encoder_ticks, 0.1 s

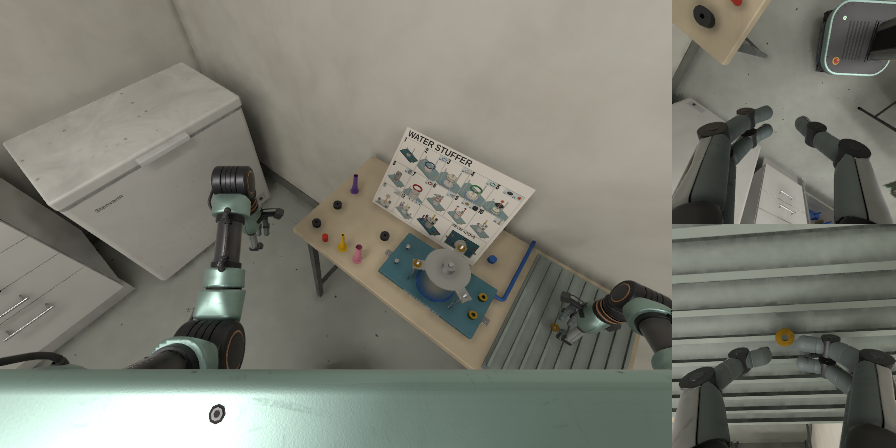R joints -4 48 49 58 -62 6, 293 -649 839, -1 1 -100, 76 -65 -1, 24, tips 0 -21 130, 12 20 131, -12 20 131. L joints 16 -5 92 -4 -108 -1, 497 209 992, 0 0 -100, -100 1 0, 24, tips 0 21 145, 12 -20 146, -12 -20 147. Torso joints 906. Base. Head 0 57. Camera 122 -2 1654, 54 0 -84, 0 -100 0
2006,2598,2604,2713,1346,2122,24,0,-21,130,12,20,131,-12,20,131,2229,1996,3099,1998,818,2042,24,0,21,145,12,-20,146,-12,-20,147,906,0,0,2048,2048,2701

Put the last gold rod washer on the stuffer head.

2080,2563,2501,2680,1353,2062,24,0,-21,130,12,20,131,-12,19,131,2229,1996,3098,1998,818,2042,24,0,20,145,12,-20,146,-12,-20,147,906,0,0,2048,2048,2701
